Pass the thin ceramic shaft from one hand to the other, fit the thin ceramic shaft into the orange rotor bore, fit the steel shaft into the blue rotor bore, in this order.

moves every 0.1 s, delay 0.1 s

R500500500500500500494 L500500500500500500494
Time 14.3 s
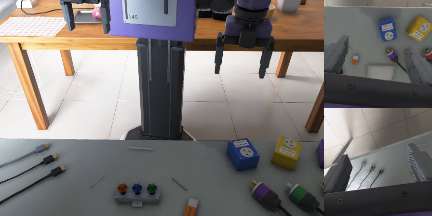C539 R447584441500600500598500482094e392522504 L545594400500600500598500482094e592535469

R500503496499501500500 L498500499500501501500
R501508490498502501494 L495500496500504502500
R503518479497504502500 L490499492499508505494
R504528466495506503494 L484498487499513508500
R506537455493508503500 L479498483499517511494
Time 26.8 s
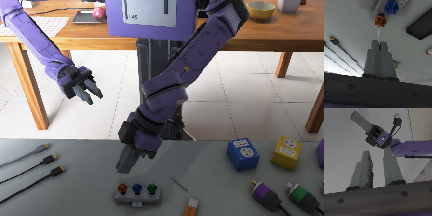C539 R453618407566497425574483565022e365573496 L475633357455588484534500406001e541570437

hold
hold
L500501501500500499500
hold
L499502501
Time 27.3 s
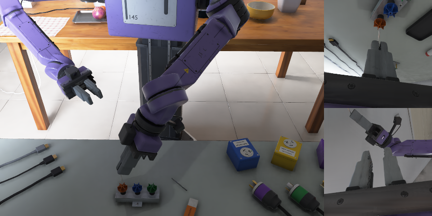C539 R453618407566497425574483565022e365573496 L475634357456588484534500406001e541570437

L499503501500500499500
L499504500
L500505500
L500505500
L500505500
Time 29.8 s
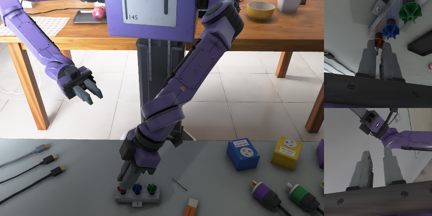C539 R453618407566497425574483565022e365573496 L475646357457589484534500406013e539576437

L502484501
L503476501500501499500
L505473502499503497527
L508477504498505493500
L511486505498508489500
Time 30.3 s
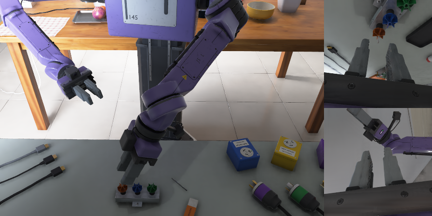C539 R453618407566497425574483565022e365573496 L476638357458589484532498405040e541571437

L514495505497510486500e496492501
L515502506496512484500e496494501
L515505507496513482500e495495502
L515505507495514482500
L515505506496514482500
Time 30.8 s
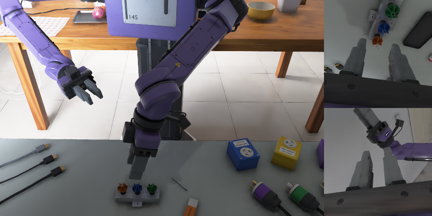C539 R453618407566497425574483565022e365573496 L482636360476596485515488402040e540567437

L516505506495514482500
L516504506496513482500
L516504506495513481500
L516503505495513481500
L516504505495513481500
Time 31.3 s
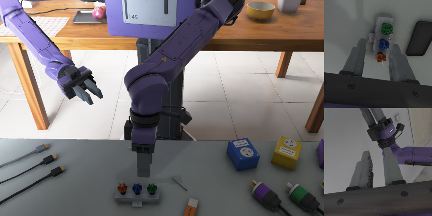C539 R453618407566497425574483565022e365573496 L489639363501598480488481403040e537563439

L515504505496513482500
L515503506496513482500
L515503505496514482500
L515502505495514482500
L515503505495514482500
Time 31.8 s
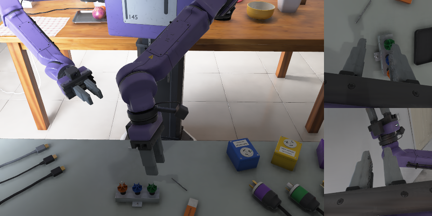C539 R453618407566497425574483565022e365573496 L495640365521594473466481408040e534559440

L515503505495513482500
L515503505496513482500
L514502505496513482500
L514501504496513482500e493495504
L514502504495513482500
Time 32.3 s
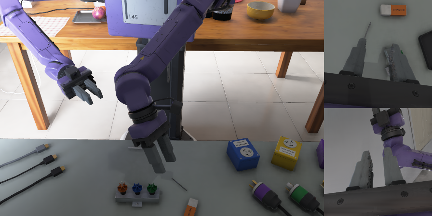C539 R453618407566497425574483565022e365573496 L502641367539583460442489419040e530555443

L514502504495513482500
L512505504496512484500
L509510504497509487500
L506513502498506491500
L504514501
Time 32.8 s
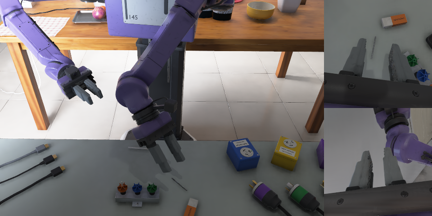C539 R453618407566497425574483565022e365573496 L506643369548571449429498429040e528553444

L502511500
hold
hold
hold
L500507501500500500494
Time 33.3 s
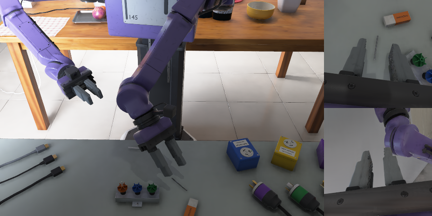C539 R453618407566497425574483565022e365573496 L507647369550570448428500431040e526556444

L500514501
L500521500500500499494
L500522500
L499518500500500500494e498515496
L500513500
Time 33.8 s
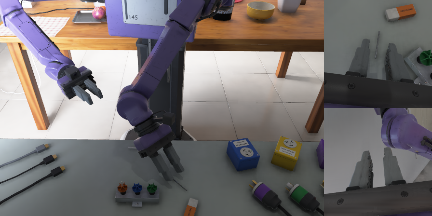C539 R453618407566497425574483565022e365573496 L507653369550569448428500431023e524560443

L500507500500500501495
hold
hold
hold
L500500501
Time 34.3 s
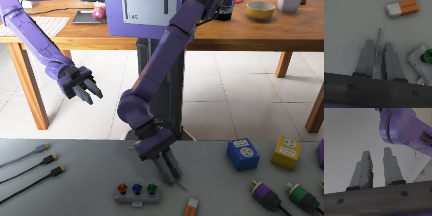C539 R453618407566497425574483565022e365573496 L507656369550570448428500431018e524562442

R500500500 L500500501500500500494
hold
L500500499500500500496
hold
L500500499500500500497
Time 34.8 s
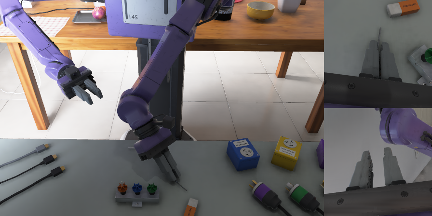C539 R453618407566497425574483565022e365573496 L507656369550570448428500431006e524562442

hold
L500499500
L500494501
L500488501500500500497
L500478500
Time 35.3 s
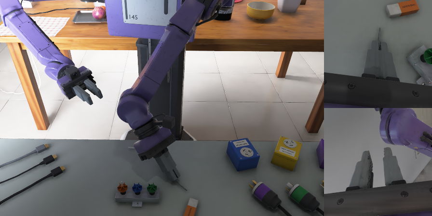C539 R453618407566497425574483565022e365573496 L507655369550570448428500431002e524562442

L500471499500499501500
L499470499499497504504
L498474500499494507500
L496483499498490511500
L494490499498487515500
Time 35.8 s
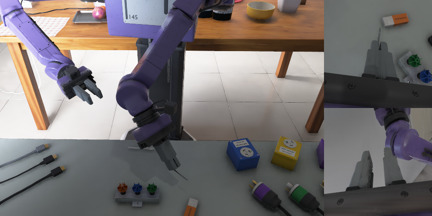C539 R453618407566497425574483565022e365573496 L506643369548572450432494427002e527553444

L493495498497486517500e510498497
L492497498497486518500
L492497498497485518500
L492497497497485518500
L492497497497485517500
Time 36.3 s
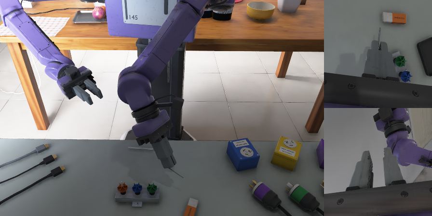C539 R453618407566497425574483565022e365573496 L503641368538581456454475415002e531552444

L492497497497485517500
L492497498497485518500
L492496498497485518500
L492496498497486518500
L492496497497486518500
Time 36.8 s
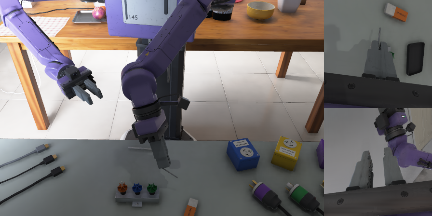C539 R453618407566497425574483565022e365573496 L500640366526587459482462409002e534550444

L491496497497485518500
L491496497498485518500
L492496497498485518500e511496499
L492496497497485518500e511496499
L492496497497485518500e510495500
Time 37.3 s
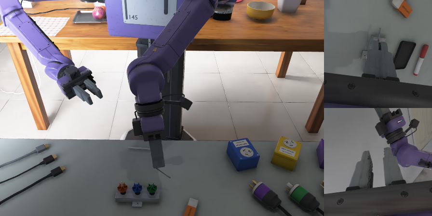C539 R453618407566497425574483565022e365573496 L496638365511590459513458410002e538548443

L492496496497485517500e508496501
L492495496497486517500e507495501
L491495496497485517500e506495502
L492495496497485518500
L492495497497485518500
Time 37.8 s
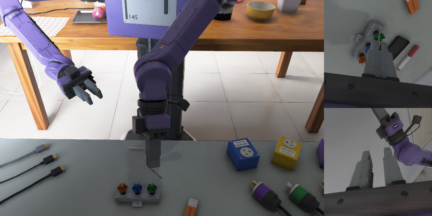C539 R453618407566497425574483565022e365573496 L492637363498589455543460419002e541546444

L492495496497486518500
L491494496497486518500
L492495496497485518500
L492494496497485518500
L493494496497485517500
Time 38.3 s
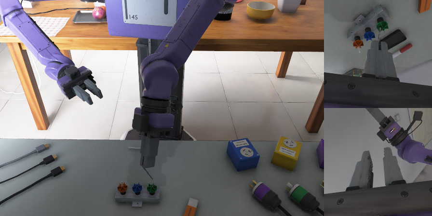C539 R453618407566497425574483565022e365573496 L489634361485585449569472433002e541543446

L492494496497485517500
L492494496497485517500
L492494496497485518500
L493495496497486517500
L494497496497487516500
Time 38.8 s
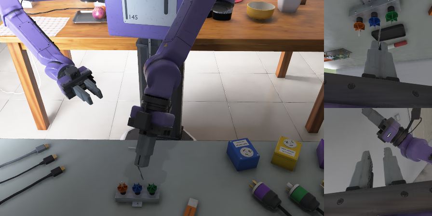C539 R453618407566497425574483565022e365573496 L485632360476577441587490452002e534539450

L495501496497489513500
L496504497498492509500
L498507499
L500508500
hold
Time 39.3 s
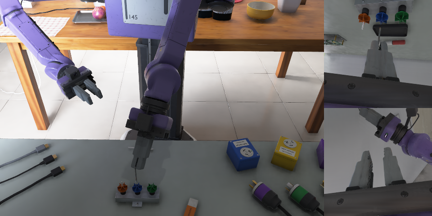C539 R453618407566497425574483565022e365573496 L484634359474572436592500462002e525540453

hold
L500500500
hold
L500500500500500501500
hold
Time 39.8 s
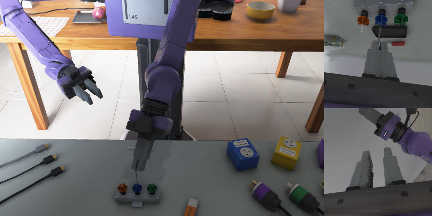C539 R453618407566497425574483565022e365573496 L484634358474572436592500462002e524540452

hold
hold
L500501500
L500502500
L500504500
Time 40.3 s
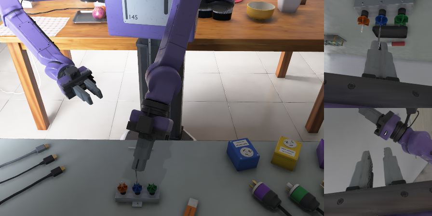C539 R453618407566497425574483565022e365573496 L484635358473572436592500462002e524540452

L500506500
L500506500
L500506500
hold
hold
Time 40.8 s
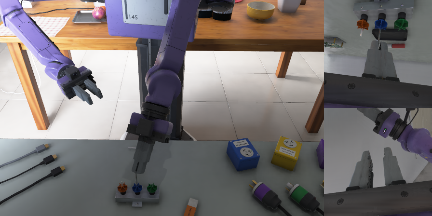C539 R453618407566497425574483565022e365573496 L484637358473572436592500462002e523542452

hold
L500504500
L500509500
L500515500
L500517500
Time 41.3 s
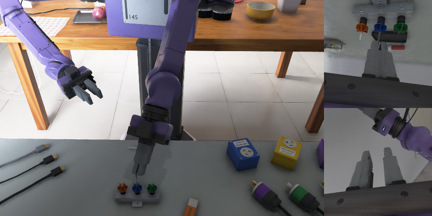C539 R453618407566497425574483565022e365573496 L484639358473572436592500462002e522543452

L500518500
L500516500
L500512500
L500508500
hold
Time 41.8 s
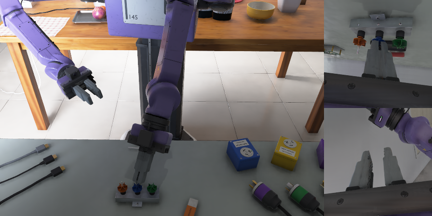C539 R453618407566497425574483565022e365573496 L484646358473572436592500462002e518548451

hold
hold
L500500500500500499511
hold
hold
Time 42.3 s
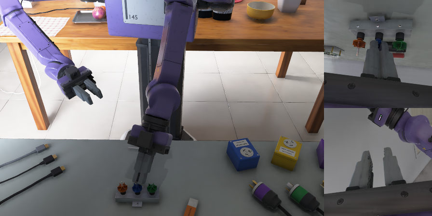C539 R453618407566497425574483565022e365573496 L484646358473572436592500462013e517548451

hold
hold
L501496501
L501490502
L503480505
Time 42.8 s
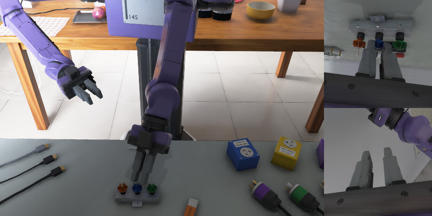C539 R453618407566497425574483565022e365573496 L484645359474572436592500462013e517547452

L504471508500500500527
L506460512
L506454516
L507451518
L507453518
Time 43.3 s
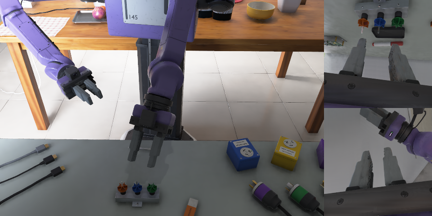C539 R453618407566497425574483565022e365573496 L486631363474572435592499462040e522537456

L506462515
L505474510
L503486506
hold
hold
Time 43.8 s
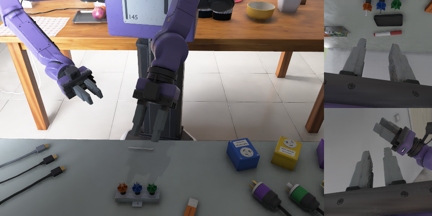C539 R453618407566497425574483565022e365573496 L488618368474572436592499462040e530526463

hold
hold
hold
hold
hold
